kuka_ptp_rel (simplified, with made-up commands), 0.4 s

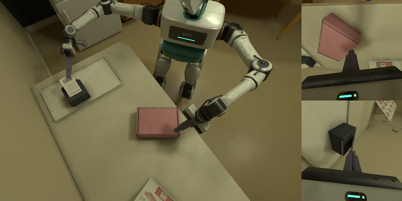R joints 128 107 -120 85 130 -44 -161, 504 -598 908, 90 25 -36, 28 33 90, 0. L joints 107 26 -102 66 -63 63 5, 642 72 911, 28 -44 -86, 56 80 -23, 0. Torso joints 209. Base. Camera 885 -13 1808, -37 -9 -92, -27 96 1

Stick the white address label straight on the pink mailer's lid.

R: PTP_REL {A1 -1.67, A2 -1.47, A3 7.02, A4 0.97, A5 -4.35, A6 -3.03, A7 7.06}
L: GRIP(0.1)
